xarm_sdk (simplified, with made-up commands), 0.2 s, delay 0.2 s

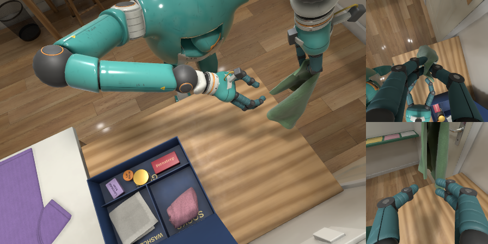R 461 50 256, 24 84 -48, 96 -28 -1, 34, tips 0 -26 146, 12 25 146, -12 25 147. L 501 132 397, 10 33 -94, 97 -26 1, 0, tips 0 7 146, 12 -7 148, -12 -6 147. Base. Camera 719 -216 852, -39 5 -92, 34 94 -9
right.set_servo_cartesian([460.9, 49.6, 255.9, -179.1, -61.6, 72.8])
right.set_gripper_position(230)
right.move_thumb(0.0, -26.2, 145.5)
right.move_index(11.5, 25.2, 146.4)
right.move_middle(-11.5, 24.7, 146.5)
left.set_servo_cartesian([501.0, 131.7, 396.9, 179.3, -20.0, 75.1])
left.set_gripper_position(0)
left.move_thumb(0.0, 7.4, 146.1)
left.move_index(11.5, -6.6, 148.0)
left.move_middle(-11.5, -6.0, 147.3)
base.move(0.0, 0.0, 0.0)

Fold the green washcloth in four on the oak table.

right.set_servo_cartesian([469.0, 86.4, 253.9, -179.5, -61.9, 74.1])
right.move_thumb(0.0, -26.3, 145.5)
right.move_index(11.5, 25.3, 146.3)
right.move_middle(-11.5, 24.8, 146.5)
left.set_servo_cartesian([500.9, 131.7, 397.0, 179.3, -20.0, 75.1])
left.move_thumb(0.0, -3.6, 141.1)
left.move_index(11.5, 3.7, 143.5)
left.move_middle(-11.5, 2.7, 143.3)
